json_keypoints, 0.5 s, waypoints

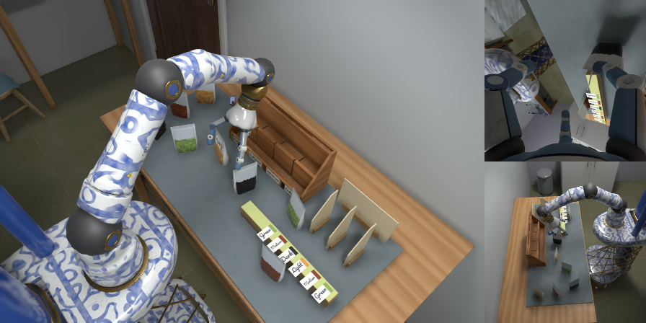R 491 67 223, -49 0 -87, 51 -81 -28, 115, tips 0 -59 146, 48 28 148, -71 42 146. Base. Camera 47 -488 1078, 41 46 -79, 74 -67 0
{"arm": {"points": [550.0, 67.6, 328.1, 456.7, 122.1, 242.6, 525.7, 12.3, 204.4], "thumb": [0.0, -59.1, 146.4], "index": [47.9, 27.8, 147.6], "middle": [-71.1, 41.5, 146.3]}, "base": [0.0, 0.0, 0.000]}

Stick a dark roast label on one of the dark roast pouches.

{"arm": {"points": [571.1, 75.1, 306.1, 489.3, 156.2, 230.4, 514.8, 29.6, 188.8], "thumb": [0.0, -58.5, 146.1], "index": [49.0, 28.1, 147.2], "middle": [-69.6, 40.0, 146.3]}, "base": [0.0, 0.2, 0.000]}
